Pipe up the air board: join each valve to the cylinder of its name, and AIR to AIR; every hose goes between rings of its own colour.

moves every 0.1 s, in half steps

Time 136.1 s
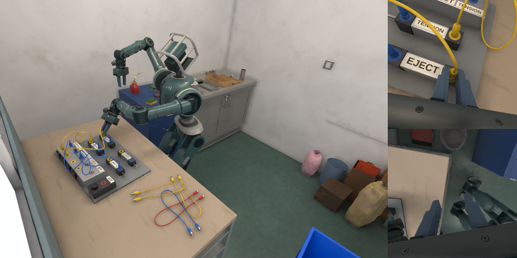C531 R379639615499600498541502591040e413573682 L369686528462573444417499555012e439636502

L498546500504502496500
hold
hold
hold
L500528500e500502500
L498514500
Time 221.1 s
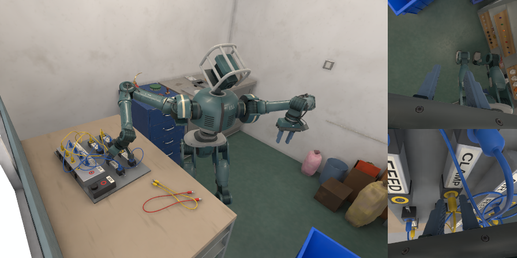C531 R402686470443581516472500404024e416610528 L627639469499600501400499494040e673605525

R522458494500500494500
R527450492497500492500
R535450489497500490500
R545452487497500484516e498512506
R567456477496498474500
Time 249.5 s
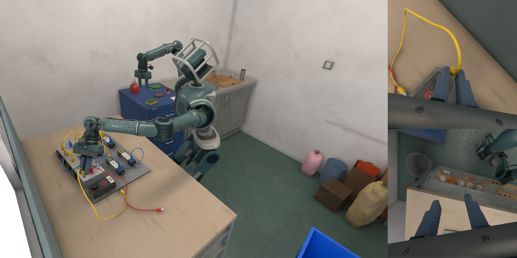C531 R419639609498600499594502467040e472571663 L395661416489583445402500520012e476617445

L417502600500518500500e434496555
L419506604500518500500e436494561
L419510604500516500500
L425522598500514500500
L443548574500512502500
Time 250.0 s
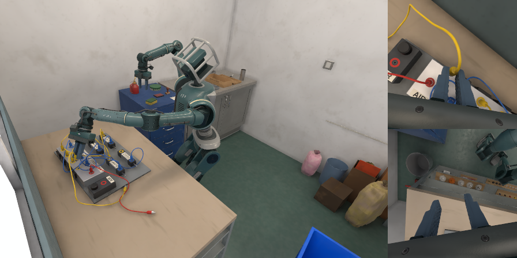C531 R419639609498600499594502467040e472571663 L374664443482583447406500533012e459618462

L465572547500508502500
L485570519500504500500
L494550506500502500500
L500524498
hold
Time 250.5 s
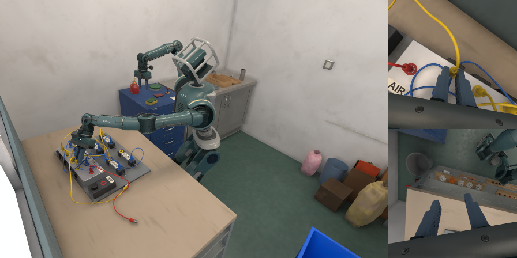C531 R419639609498600499594502467040e472571663 L370677449479583448407500537012e455626466

hold
hold
hold
hold
hold
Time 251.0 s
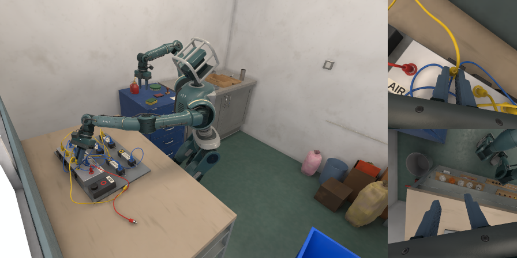C531 R419639609498600499594502467040e472571663 L370677449479583448407500537012e456626466

hold
hold
L508506505
L515512511
L515518511
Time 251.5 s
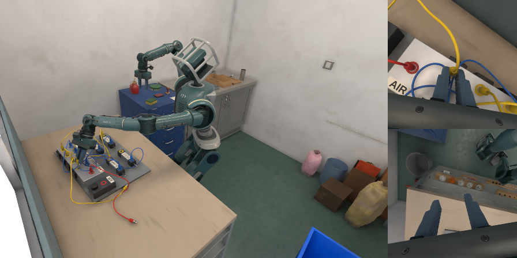C531 R419639609498600499594502467040e472571663 L371678450479583448407500537012e457626464

L507522508
L494518506
L484508507
L482502505
L486500499
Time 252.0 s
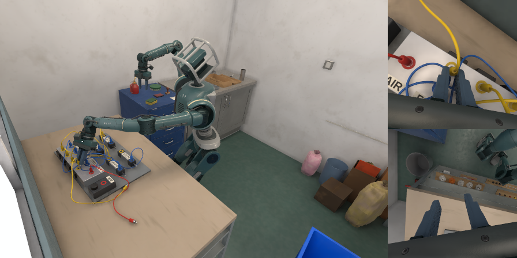C531 R419639609498600499594502467040e472571663 L370682452479583448407500537012e455628466

L495500490e494492506
L503500486e502490496
Le504494494
L502500496
hold
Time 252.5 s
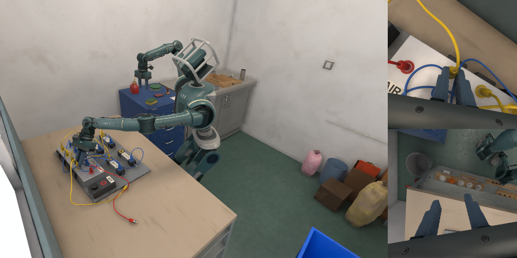C531 R419639609498600499594502467040e472571663 L370682450479583448407500537012e455627466

hold
hold
hold
L500506500
L500512500
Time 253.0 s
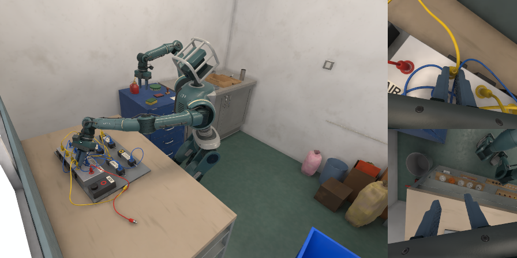C531 R419639609498600499594502467040e472571663 L370682450479583448407500537012e455627466

L500518498
L500524500500500498500
L500534500
L500546500
L500554500
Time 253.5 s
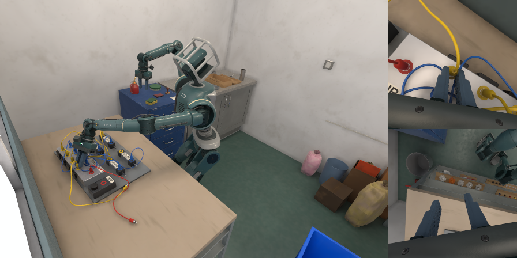C531 R420639609498600499594502467040e472571663 L370684450479581446407500537012e454629467

L502560500
L502560500
hold
hold
L500548500
L500536500
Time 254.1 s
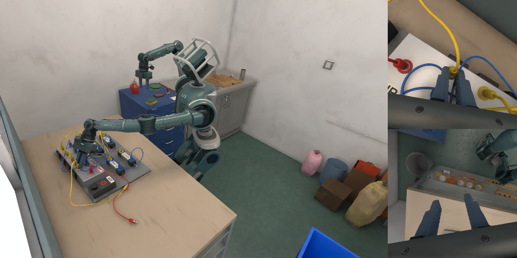C531 R420639609498600499594502467040e472571663 L370684450478581445407499536012e454629467

L500522500
L500510500
L500500500
L500494500
hold
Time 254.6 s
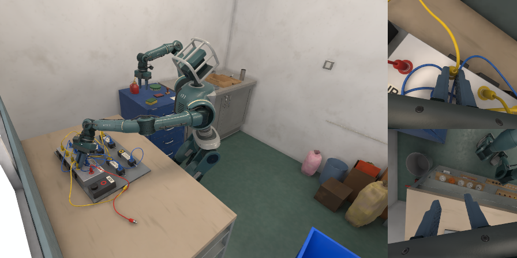C531 R419639609498600499594501467040e472571663 L370684449480583448407501537012e455629467

L500492502
hold
hold
L500498500
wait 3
L500500500500500500500
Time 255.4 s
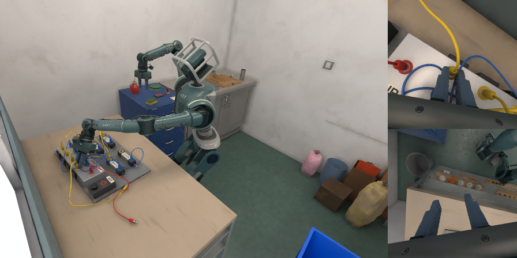C531 R419639609498600499594502467040e472571663 L370684449480583448407501537012e455629467

hold
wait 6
L500500500500500500512
hold
hold
hold
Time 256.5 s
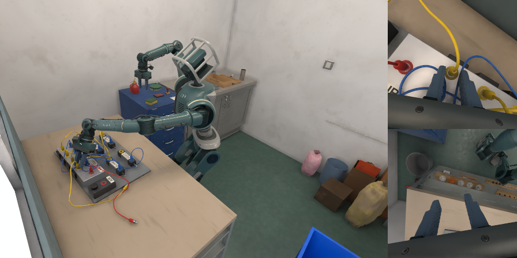C531 R419639609498600499594502467040e472571663 L370684449480583448407500537024e455629467

hold
L500496502
L502490502
L505476508498502498500
L507462516498504494500
L510450523499506492500
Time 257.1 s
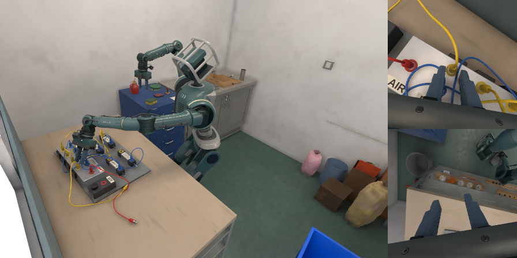C531 R419639609498600499594502467040e472571663 L371678452481583448408503539024e455626467

L514444521501508488516
L530448502500514478500
L550456476500522466500
L574468446501532454500
L593476425502540442500e545476451
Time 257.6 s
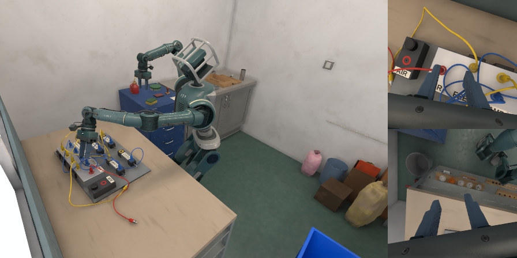C531 R419639609498600499594501467040e472571663 L383667446494586450422528556040e459619461

L606484412505546435500e548476448
L610490410509548433500
L610496410513548433500
L608500410515548435500
L608506410519548436500
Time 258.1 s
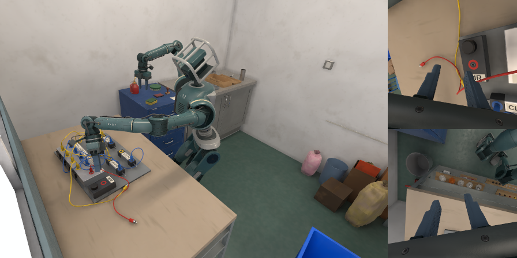C531 R419639609498600499594501467040e472571663 L411665422524585453478552582040e472616449

L608512412521546436500
L606526414526544438500e536508473
L602542416528542440500
L596554421528538444500
L593564425530536448500
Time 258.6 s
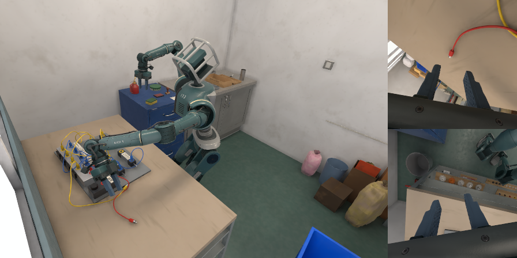C531 R419639609498600499594502467040e472571663 L436675400550575457534529590040e481621441

L583564432529532454500
L572562441527526460500
L551552460520518470500
L530542478513512481500
L512524493
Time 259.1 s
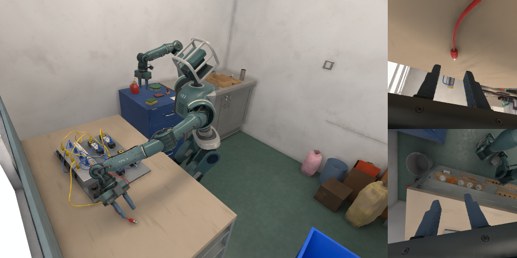C531 R419639609498600499594502467040e472571663 L450689389563567460553500585040e482630440

hold
L500500500
hold
L500502498500500500490
L506512494
L513524489
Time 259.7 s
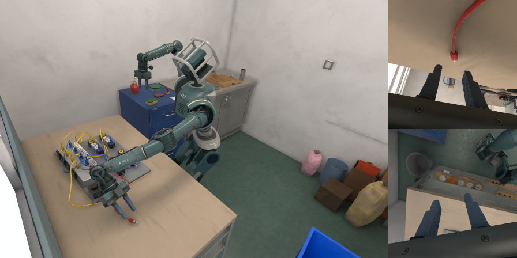C531 R419639609498600499594502467040e472571663 L451691388563567460554500584031e481631440

L513532489
L508530493
L502526498
L502518498
L500514500
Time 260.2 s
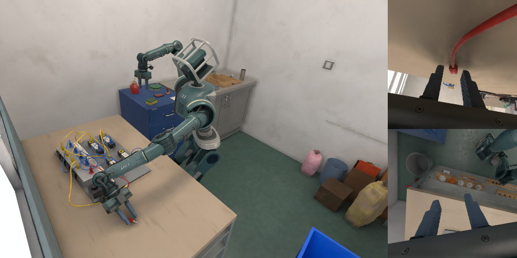C531 R419639609498600499594502467040e472571663 L453697387563567460553500585030e481635440

L500510500
L500506500
L500504500
hold
L500504500500500500470
hold
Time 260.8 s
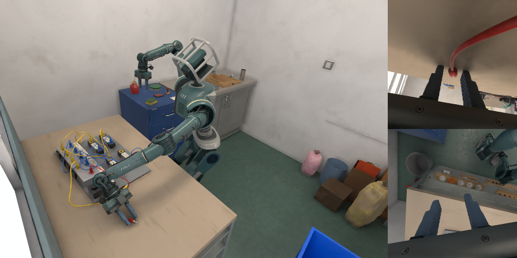C531 R419639609498600499594502467040e472571663 L453699387563567460553500585029e481636441

hold
hold
hold
hold
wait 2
L496486500504502506500e510478493
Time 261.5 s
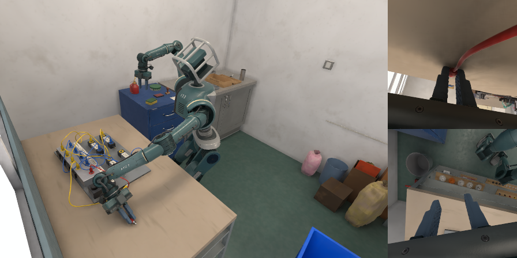C531 R419639609498600499594502467040e472571663 L453699387563567460553500585013e481636441

L488470503511502513500
L469458510522504532500
L449456520534508552500
L437454523543510563500
L435454523547510567500
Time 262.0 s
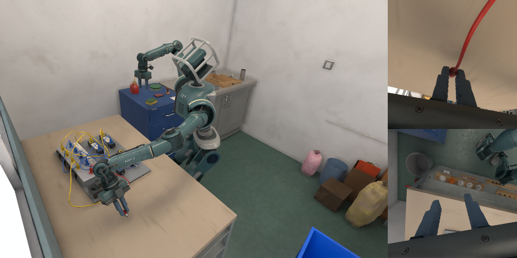C531 R419639609498600499594501467040e472571663 L445690390540587472558500582013e491626435

L434458525547510567500
L434460527547510565500
L434468533549512563500
L433474541553512562500
L427476549555512560500
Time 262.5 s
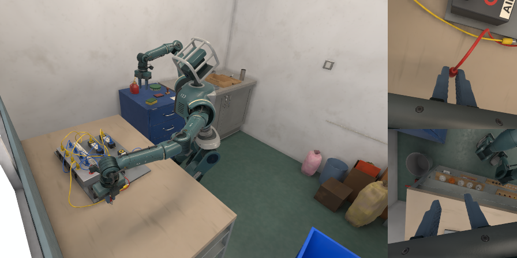C531 R419639609498600499594502467040e472571663 L426678399479596520567499574013e499627432

L422472558550512556500
Re500500498 L430470581539514541500e492514503
L443472598524516524500e510502495
L461484601511516511500
L476498588504514504500
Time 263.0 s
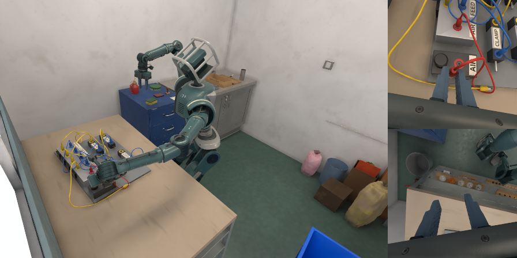C531 R419639609498600499594502467040e472571663 L411672420457575550576500565013e498631433

L488518555
L495528520
L500522504
L500510500500502500500
L500502500
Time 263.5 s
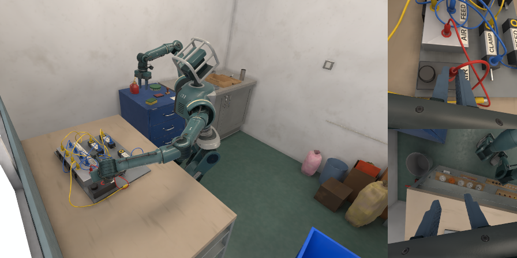C531 R419639609498600499594502467040e472571663 L409676427459575552579500562013e499632432

L500500500
hold
hold
L500508500
L500516500
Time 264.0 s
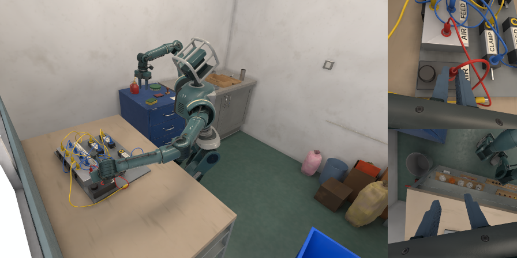C531 R419639609498600499594502467040e472571663 L409677427459575553579500561013e499633432

L500520500
L500518500
L500516500
L500516500
L500516500
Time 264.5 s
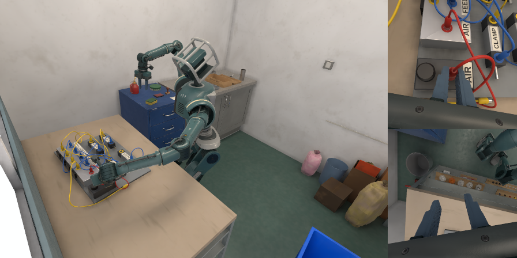C531 R419639609498600499594502467040e472571663 L409681427459574553579500561013e499634432

L502520500
L502530498
L502542498498500498500
L502550500
L502560500
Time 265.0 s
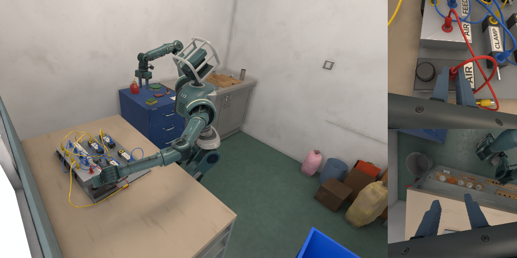C531 R420639609498600499594502467040e472571663 L409682427456572554579502562013e499636433

L502560500
L504556498
hold
hold
L504530498
L504516498e496490498
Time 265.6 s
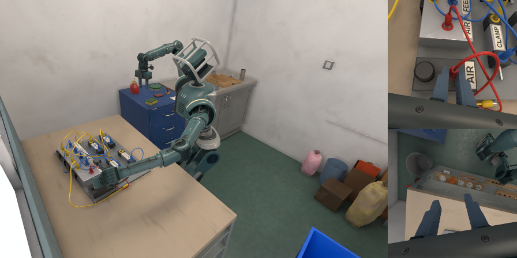C531 R420639609498600499594502467040e472571663 L409684428456572554579502562013e499637433

L504504498
L504496498
L504494498
hold
hold
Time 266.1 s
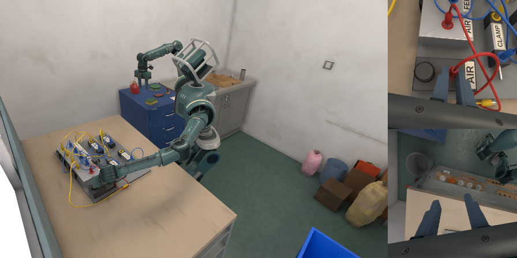C531 R419639609498600499594502467040e472571663 L409684428459575552579500561013e499635432

L502498500
hold
hold
L502498500
L500500500
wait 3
L500500500500500500511
hold
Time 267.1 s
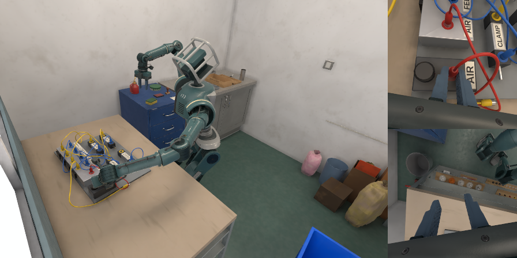C531 R419639609498600499594502467040e472571663 L409684428459575552579500562019e499635433

hold
hold
L502498500
L504494498
L506488494
L509476487500498498500
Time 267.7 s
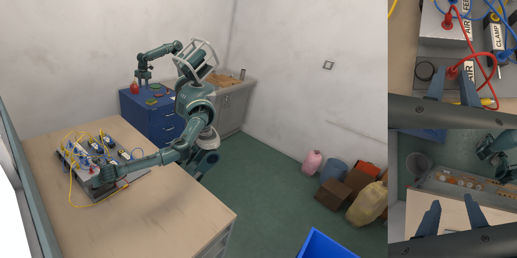C531 R419639609498600499594502467040e472571663 L409683427459575552579500561024e499635432

L515462481500494498500
L518450477502492496500
L516446475501488492500
L502452468499474482500
L487462463498456472500
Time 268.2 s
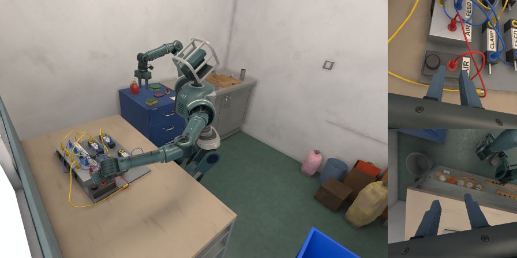C531 R419639609498600499594502467040e472571663 L413671421459578548571495570024e501630432

L475472460500436466500
L469482458499424464500e465468513
L467494454498418466500
L467506454496416472500
L467536454494414478500
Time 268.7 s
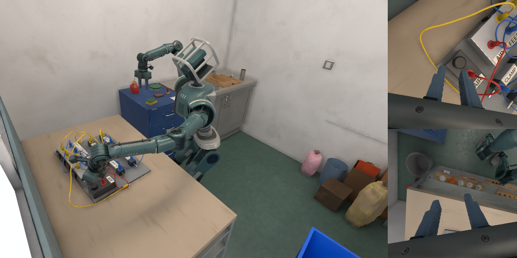C531 R419639609498600499594502467040e472571663 L405668410462590519510483598024e492624435

L469564454493416484500
L473588458493422488500
L478592468494434494500e467522516
L489576481496458498500
L495550492496480500500
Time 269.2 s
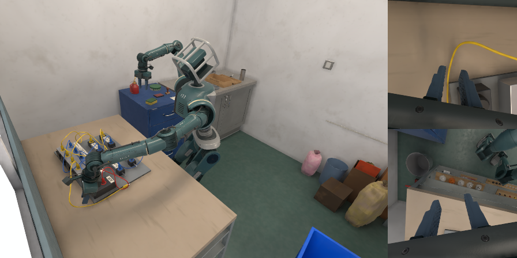C531 R419639609498600499594502467040e472571663 L398687401467594493451489586024e483628439

L502526498498492500500
hold
hold
L500500500
L498504500500500500496
L496516502500502500500
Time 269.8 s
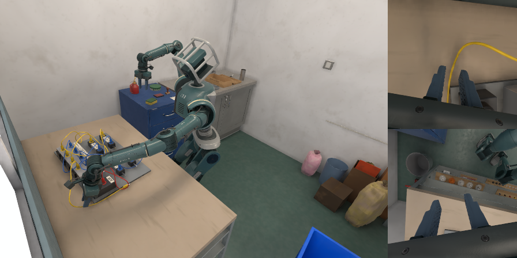C531 R419639609498600499594502467040e472571663 L398691400467594491447490584020e483630439

L496528506
L496530504
L498524502
L500518500
L500514500
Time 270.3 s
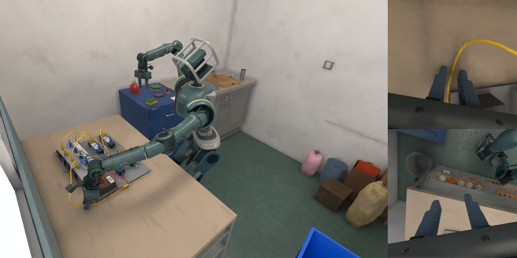C531 R419639609498600499594502467040e472571663 L397697401467594491448490585020e482633440

hold
hold
L500500500500500500480
hold
hold
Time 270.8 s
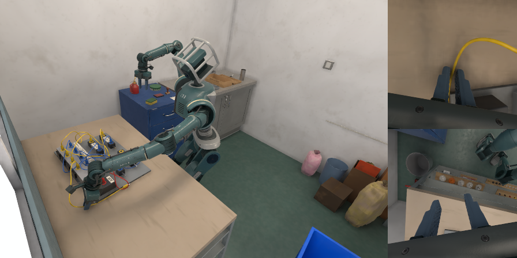C531 R419639609498600499594502467040e472571663 L397698401467594491448490585006e482633440

hold
hold
hold
L500498498
L493488488496502502500
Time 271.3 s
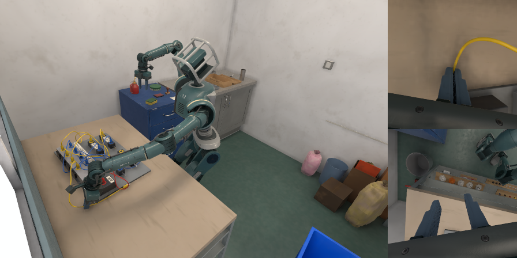C531 R419639609498600499594502467040e472571663 L397698401467594491448490585001e481633440

L486476477490504503500
L482466471484506503500
L482462471480508501500
L486458473476516500500
L488452475474524498500
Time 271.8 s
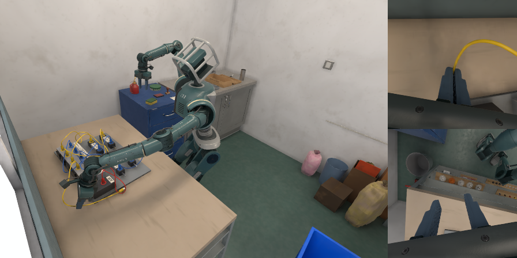C531 R419639609498600499594502467040e472571663 L393690395464591480455501589002e479631442

L492446478472532496500
L495444482470538496500
L497444484469540494500
L497444488469538492500e517472491
L499448490469538490500e520470493
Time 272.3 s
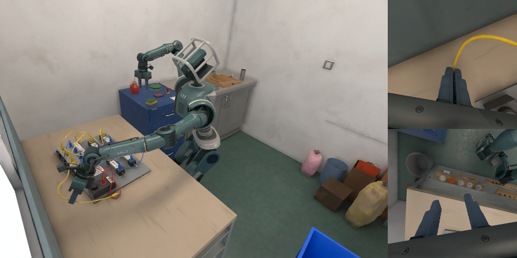C531 R419639609498600499594502467040e472571663 L392675390459586469486528595002e483625440

L501452492471540488500e514474493
L503456492473540486500
L504458494473538484500
L504460496473538484500
L504460498473538482500
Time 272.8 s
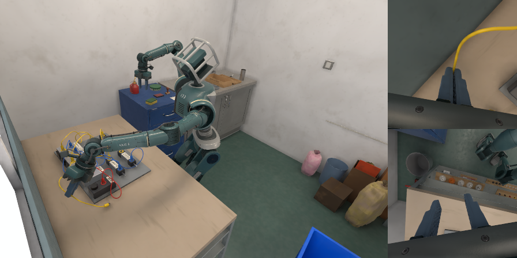C531 R419639609498600499594502467040e472571663 L393664388457582462522551583001e486619438

L504460496473538482500
L504460496473536482500
L504464496473536484500
L502466498477532486500
L502474498483524489500
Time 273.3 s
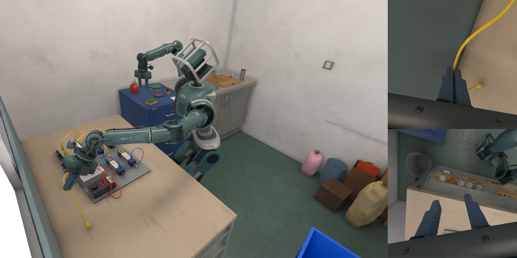C531 R419639609498600499594502467040e472571663 L394654387455578456554563556001e489616437

L500482498487516493500
L502492498494508496500
hold
hold
L500500502500500500500
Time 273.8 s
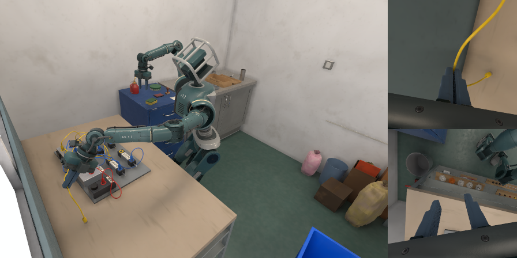C531 R419639609498600499594502467040e472571663 L394651387454577455560564549001e490615437

hold
L500500500
hold
hold
hold
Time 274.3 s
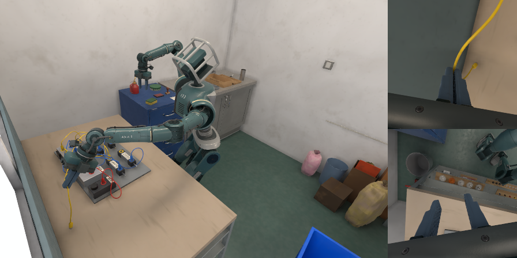C531 R419639609498600499594502467040e472571663 L394651387454577455560564548001e490615437

hold
hold
hold
hold
hold
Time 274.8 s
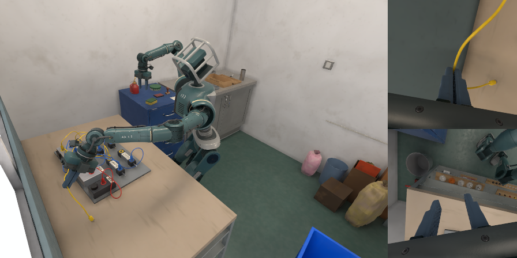C531 R419639609498600499594502467040e472571663 L394651387454577455560564548001e490615437

hold
hold
hold
hold
hold
